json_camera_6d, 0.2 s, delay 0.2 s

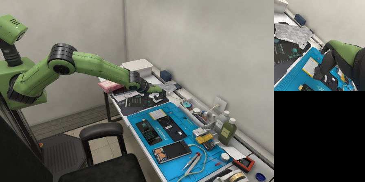R 93 57 890, 17 80 57, 81 -45 38, 66, tips 15 12 111, 16 81 112, 3 104 125, -10 40 66. Camera 1393, -1 -83 -56
{"arm": {"position": [0.093, 0.057, 0.890], "rotation": [-0.559, -0.398, 0.727, 0.810, -0.448, 0.378], "gripper": 0.066, "thumb": [0.015, 0.012, 0.111], "index": [0.016, 0.081, 0.112], "middle": [0.003, 0.104, 0.125], "ring": [-0.010, 0.040, 0.066]}}

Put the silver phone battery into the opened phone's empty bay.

{"arm": {"position": [0.093, 0.067, 0.897], "rotation": [-0.560, -0.399, 0.726, 0.810, -0.448, 0.378], "gripper": 0.065, "thumb": [0.015, 0.012, 0.111], "index": [0.015, 0.081, 0.112], "middle": [0.004, 0.103, 0.126], "ring": [-0.010, 0.040, 0.067]}}
